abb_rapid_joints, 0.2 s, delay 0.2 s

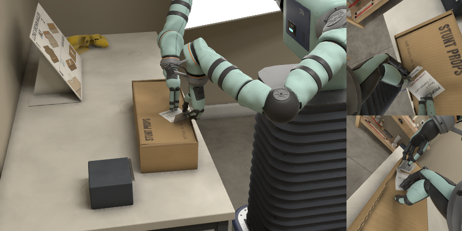R joints 110 28 -124 83 -15 19 108, 502 39 101, 1 2 -100, 16 99 2, 25, tips 14 21 105, 18 58 105, 4 58 105. L joints 57 44 -45 104 114 -129 -137, 482 136 121, 28 -55 -79, 35 -71 61, 2, tips 13 -31 104, 17 -44 106, 4 -47 106. Torso joints 260. Base. Camera 737 1371 818, -15 -86 -49, -98 17 0
T_ROB_R: MoveAbsJ [109.9,27.9,-123.6,82.7,-15.0,19.4,108.4], vmax, fine, tool0;
T_ROB_R: g_MoveTo 24.5;
T_ROB_R: Set_thumb [13.6,20.6,104.6];
T_ROB_R: Set_index [17.7,57.7,105.2];
T_ROB_R: Set_middle [3.6,57.8,105.2];
T_ROB_L: MoveAbsJ [57.1,44.0,-45.3,104.1,114.1,-128.6,-136.8], vmax, fine, tool0;
T_ROB_L: g_MoveTo 2.0;
T_ROB_L: Set_thumb [13.0,-30.8,104.1];
T_ROB_L: Set_index [17.4,-43.9,105.9];
T_ROB_L: Set_middle [3.9,-47.0,105.7];
Set_torso [260.2];
Set_base [0.0,0.0,0.0];

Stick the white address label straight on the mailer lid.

T_ROB_R: MoveAbsJ [109.5,27.6,-123.6,82.3,-15.1,19.7,108.3], vmax, fine, tool0;
T_ROB_R: g_MoveTo 27.9;
T_ROB_R: Set_thumb [14.3,19.6,105.1];
T_ROB_R: Set_index [17.8,58.0,105.9];
T_ROB_R: Set_middle [3.4,61.0,106.7];
T_ROB_L: MoveAbsJ [56.9,44.0,-45.2,104.0,113.9,-128.5,-137.1], vmax, fine, tool0;
T_ROB_L: g_MoveTo 0.0;
T_ROB_L: Set_thumb [13.4,-39.9,101.4];
T_ROB_L: Set_index [17.0,-35.3,102.7];
T_ROB_L: Set_middle [3.6,-42.9,103.8];
